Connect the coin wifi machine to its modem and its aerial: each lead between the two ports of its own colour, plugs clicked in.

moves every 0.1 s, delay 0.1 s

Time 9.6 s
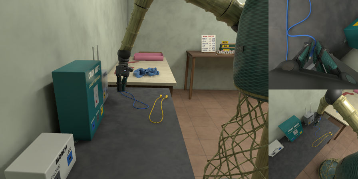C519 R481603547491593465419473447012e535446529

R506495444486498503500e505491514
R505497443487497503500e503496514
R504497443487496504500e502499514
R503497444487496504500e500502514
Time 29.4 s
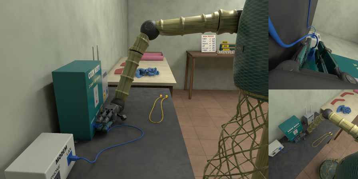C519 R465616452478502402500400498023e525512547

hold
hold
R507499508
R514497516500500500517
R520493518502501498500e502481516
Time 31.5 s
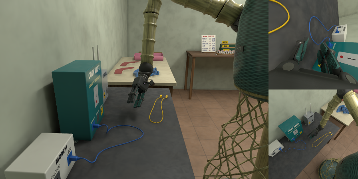C519 R505604497472568432429437468040e541449567

R521499533510510489500
R521499534510510489500
R521499534510510489500
R521500534510511490500
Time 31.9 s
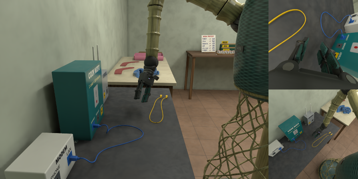C519 R515603512475581447415455472040e546439566

R520500533511511490500
R520501533511511490500
R520501532511511491500
R519501533512512491500
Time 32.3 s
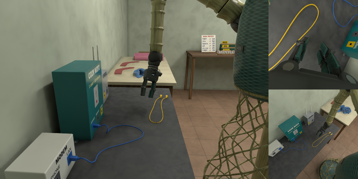C519 R525603527480591464406472482040e548431560

R519502532512512491500
R519503531512511492500
R519503532512511492500
R518504531513511492500
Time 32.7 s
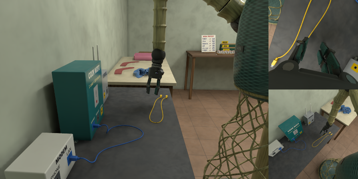C519 R533604541487598484401486495040e547428548

R518505530513511492500
R518506529513511493500
R517508529513511494500
R515510526512510494500
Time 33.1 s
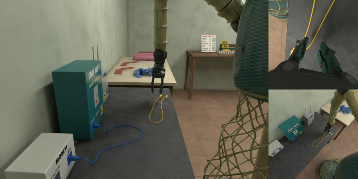C519 R542606555497600504401496511040e543431533

R514512523510508495500
R510515518506505497500
R506516511503502499500e488522489
R503511505
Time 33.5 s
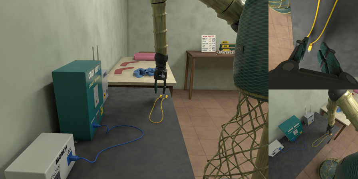C519 R547612564504599515402500521040e537440525

R501503501
hold
hold
R500504506500501500491
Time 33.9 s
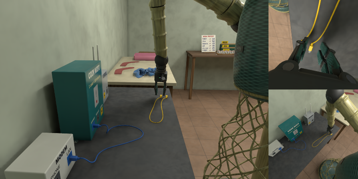C519 R548613565504599516402500521040e537441524

R501508511
R501512509500501500500
R500514506
R500513503
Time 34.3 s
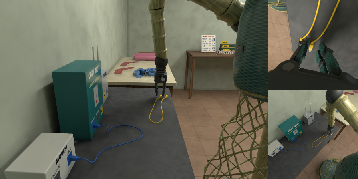C519 R548618569504599516403500523031e534447527

R500511500
R499506496
R499501493
R500499493
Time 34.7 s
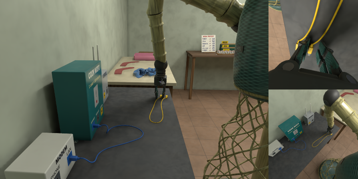C519 R548622568504599516403500522031e533450524

R502500495500501500494
R503500496
R503500497
R502499498
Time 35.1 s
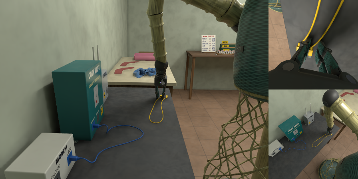C519 R548622566504599516403500523025e532451522

hold
hold
R500500500500499500490
R500500500500500500490
